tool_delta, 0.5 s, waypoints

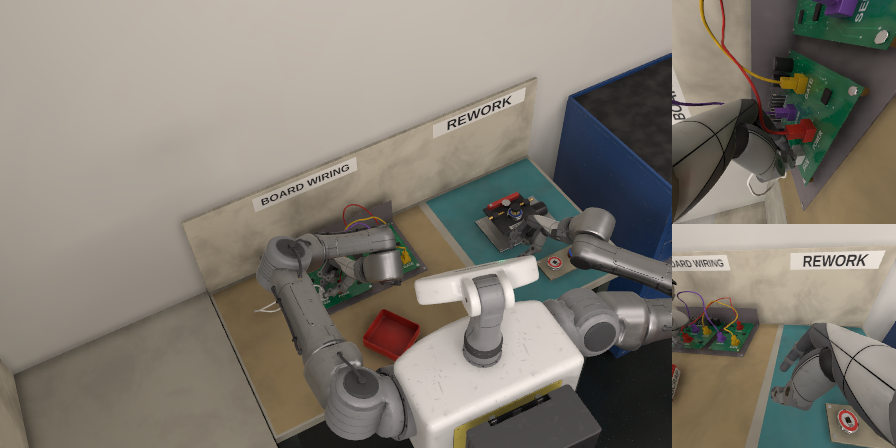R 314 1539 1192, -56 82 -16, -28 0 96, 15, tips 15 28 134, 16 72 136, 7 47 80, -11 43 71. L -188 1644 1178, -67 69 -27, 41 3 -91, 2, tips 16 -38 133, 17 -63 135, 7 -49 68, -11 -47 60. Base. Camera 1690, -7 76 65, 100 10 0

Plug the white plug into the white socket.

R500501500500500500500t500500499i500500500r500500501 L498499498500500500498t504463482i507536480m500500500r500501500 B500500500
